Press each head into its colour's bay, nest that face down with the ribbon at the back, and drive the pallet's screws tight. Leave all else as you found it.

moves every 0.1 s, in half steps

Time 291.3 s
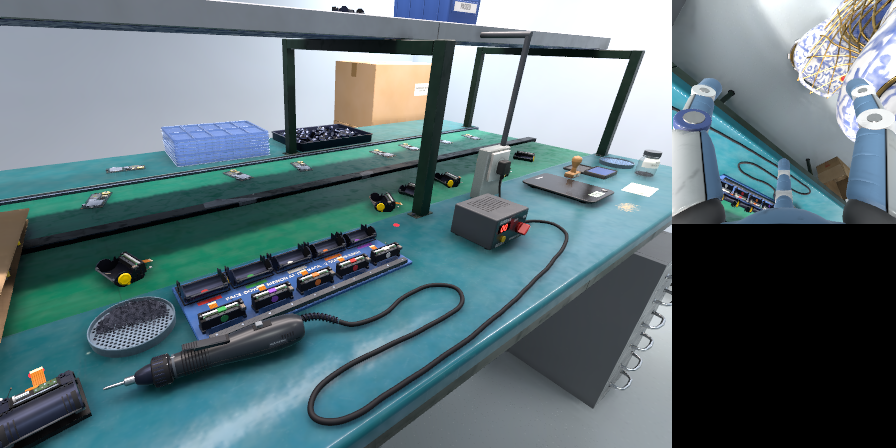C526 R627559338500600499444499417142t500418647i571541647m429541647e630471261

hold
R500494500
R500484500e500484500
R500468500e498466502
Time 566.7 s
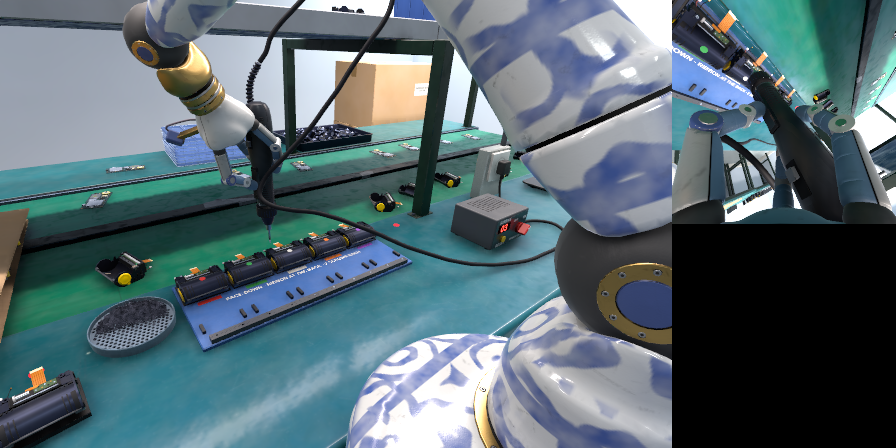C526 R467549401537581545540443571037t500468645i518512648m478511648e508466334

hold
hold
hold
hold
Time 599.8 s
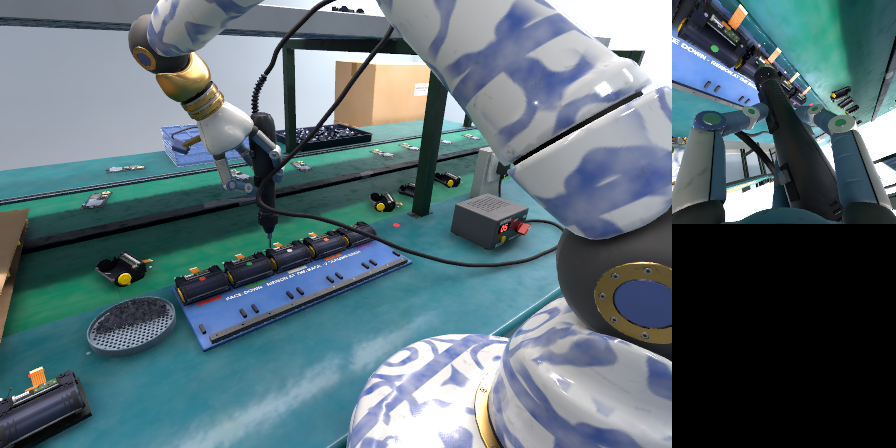C526 R467554401545584529545450574033t500472645i518513647m478510648e504474341

hold
hold
hold
hold
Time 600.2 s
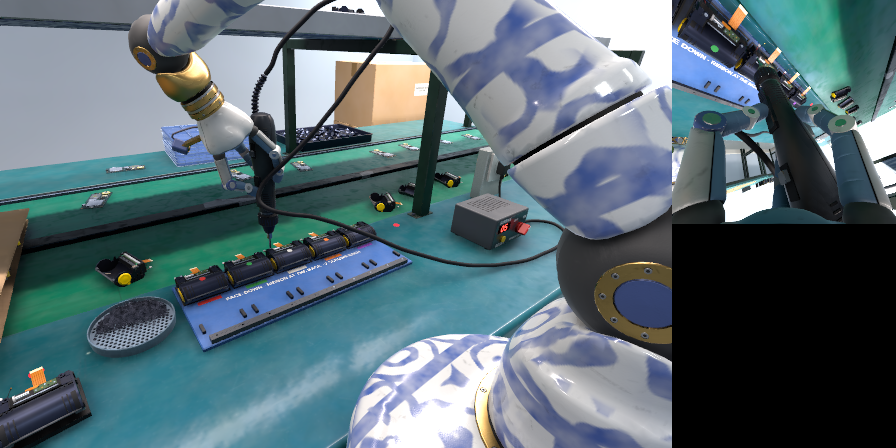C526 R467554401545584529545450574033t500472645i518513647m478510648e504474341

hold
R500504500t500518493i469479479m534484478
R500500500t500513496i476482485m528487484
R500500500t500509497i479485488m524490488
R500500500t500507498i482487490m521492490
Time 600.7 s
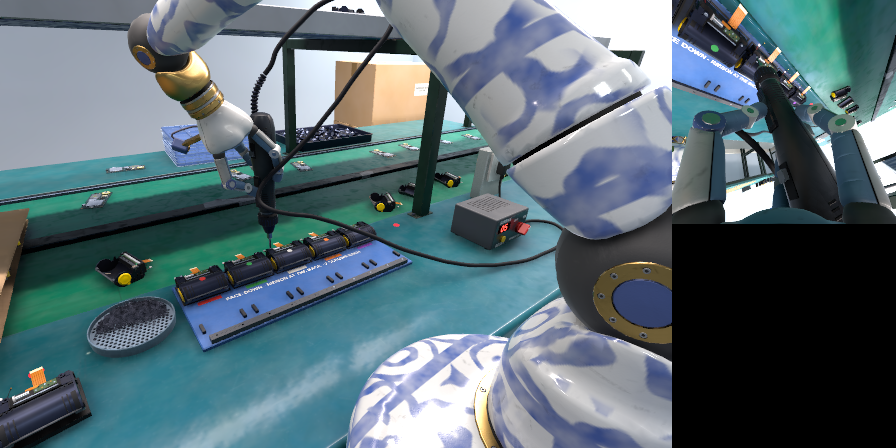C526 R467553401545584529545450574035t500470645i519512648m478510648e504474341

Rt500506498i484489492m519493492
Rt500506499i486490493m517494493
Rt500505499i487491494m515494493
Rt500505499i487492494
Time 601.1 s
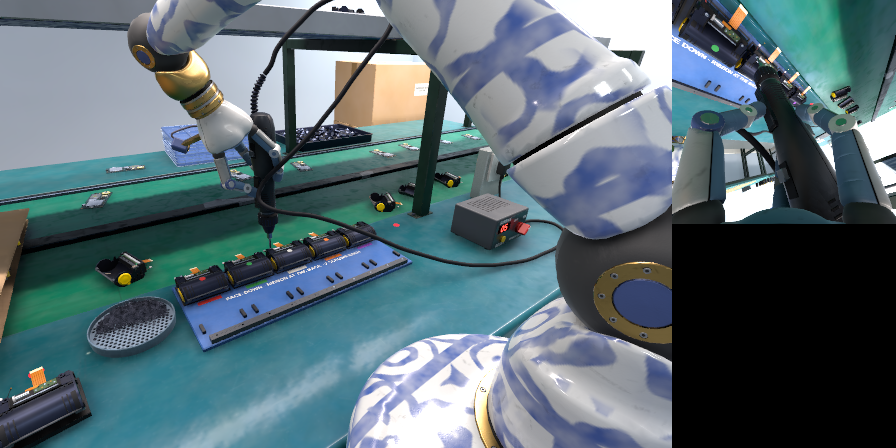C526 R467553401545584529545450574037t500468646i519512648m478510648e504474341

Rt500504499i488492494m514494494
hold
Ri488492495m514495495
Ri489492495m513495495
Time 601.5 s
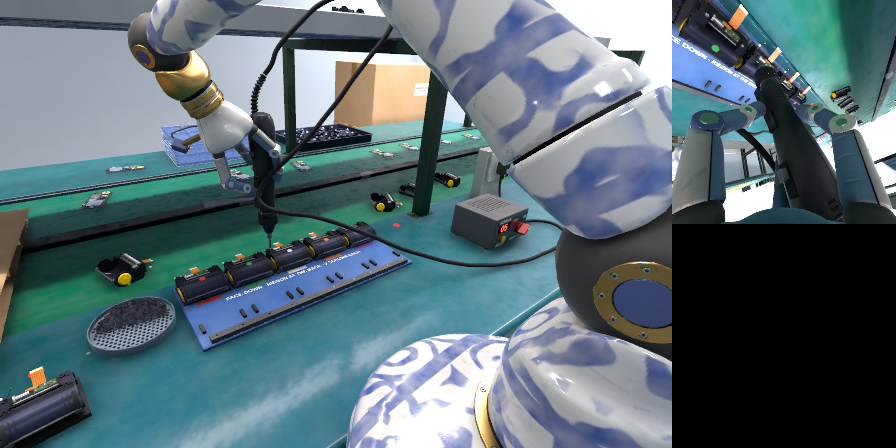C526 R467553401545584529545450574037t500468645i520512648m478511649e504474341

Rt500504500
hold
R502496500t500505499i487491494m515493493
R506476498t500508498i483489492m518491492
R517460491500502500500t500509498
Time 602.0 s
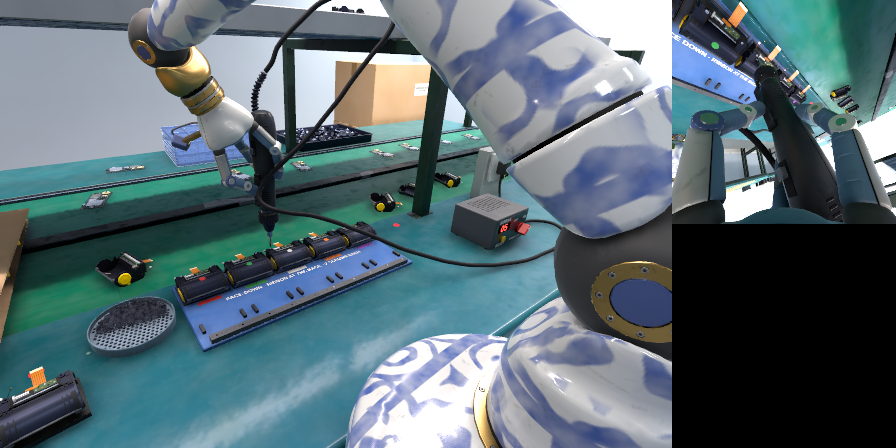C526 R468552401545585529545451574037t500468646i520511648m478510649e505473341

R544464469502504500500
R569484449502508500500m519492491
R582496440500510500500
R582502442500510500500
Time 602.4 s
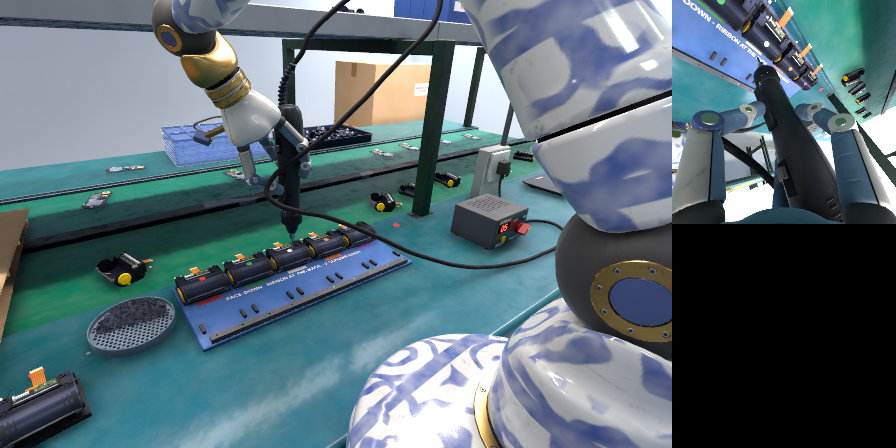C526 R480548393545585528549450572037t500468646i520511648m478509649e514462334

R574510447500508498500
R563516454500506498500
R553520460498506498500
R546518467498506500500
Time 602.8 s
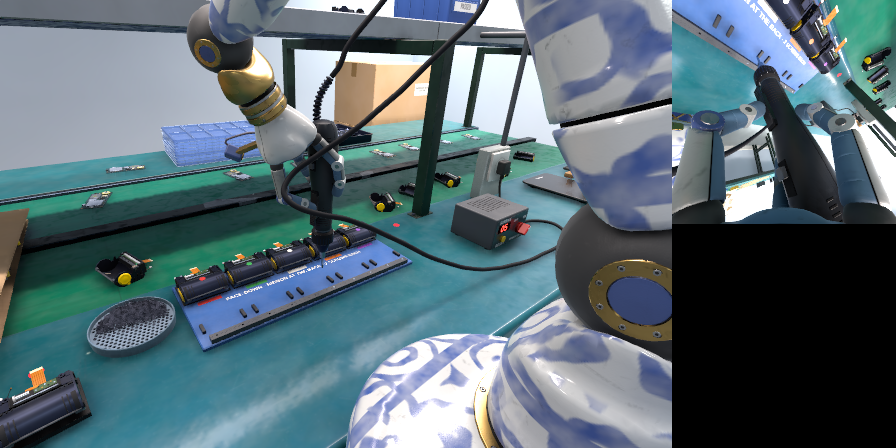C526 R495552382547585526552450569037t500468646i520511648m478510649e521455327

R532514476
R521508485500504498500
R511504491
hold
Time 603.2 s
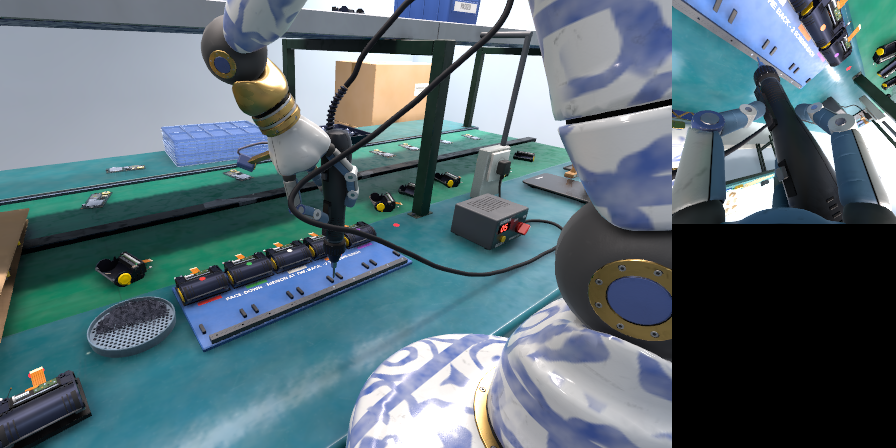C526 R499554379548584525554450568037t500468646i520511648m478510649e523454325

hold
hold
hold
hold
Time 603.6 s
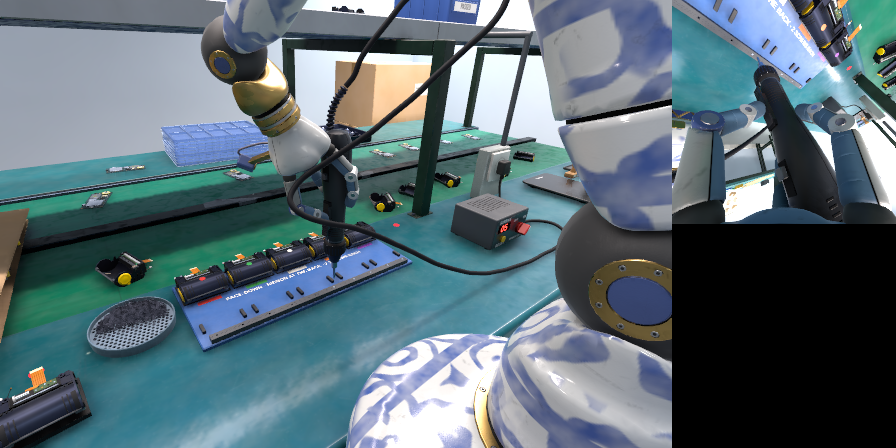C526 R499554379548584525554450568037t500468646i520511648m478510649e523454325

hold
hold
hold
R500504494
R499510490
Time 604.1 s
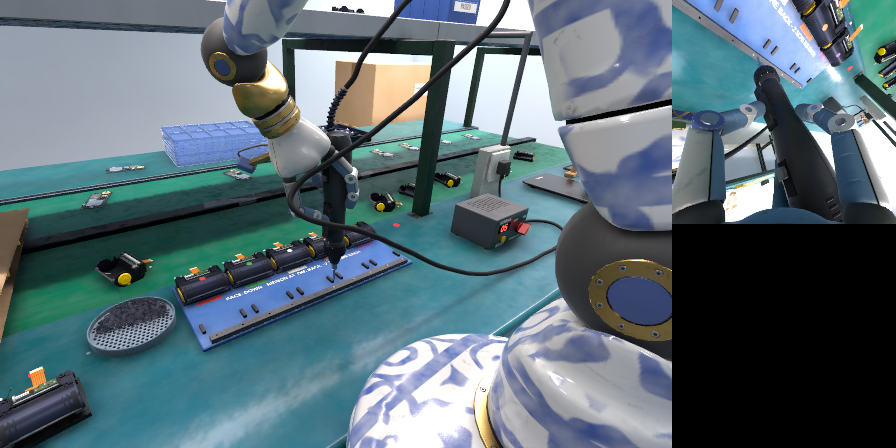C526 R499555378548584525554450568037t500468646i520511648m478510649e523454325

R499512492e502502506
R500510496
R500508498
R498504498
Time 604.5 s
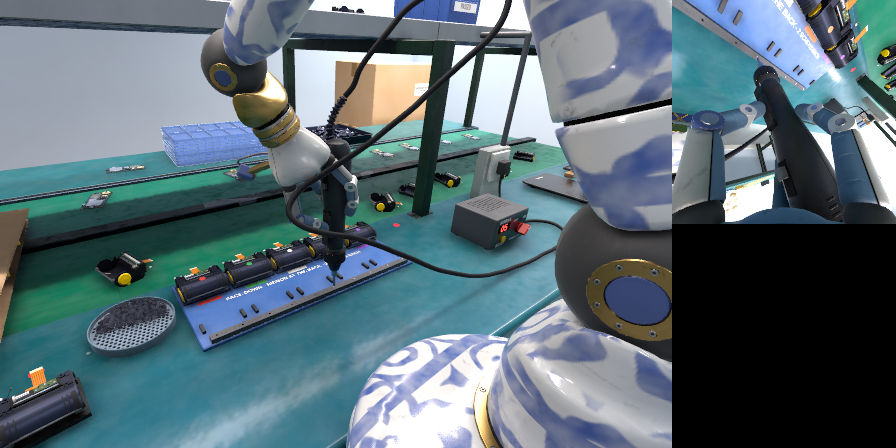C526 R499558377548584525554450568037t500468646i520511648m478510649e523454326

hold
R500500500
hold
hold
hold
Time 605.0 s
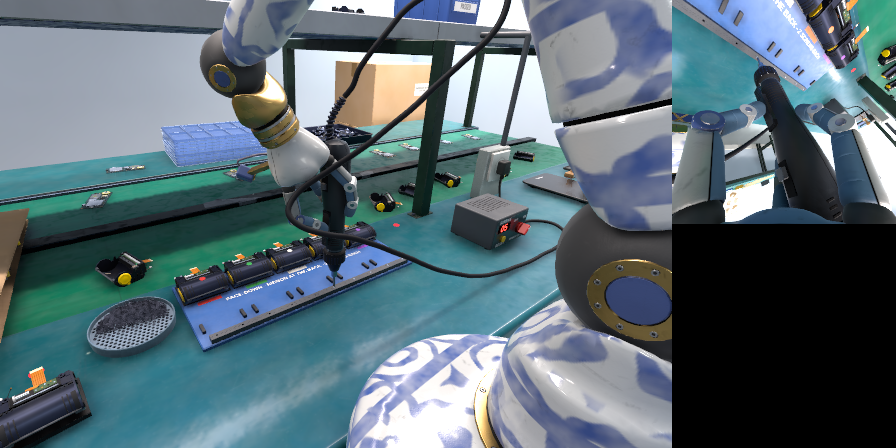C526 R499558377548584525554450568037t500468646i520511648m478510649e523455326

R498482504
R493466513
R478456536498500500500
R466458559
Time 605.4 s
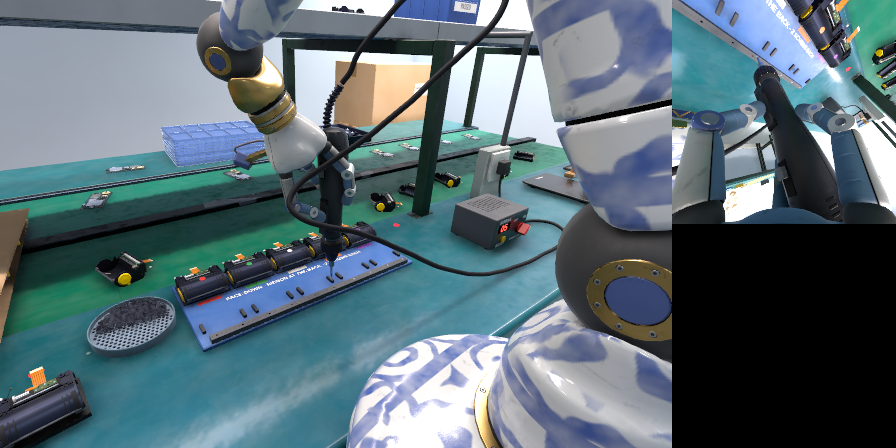C526 R498554379548584524554450568037t500468646i520511648m478509649e523454326

R455464573
R453472577500500500500
R449482580500500500500
R451494578
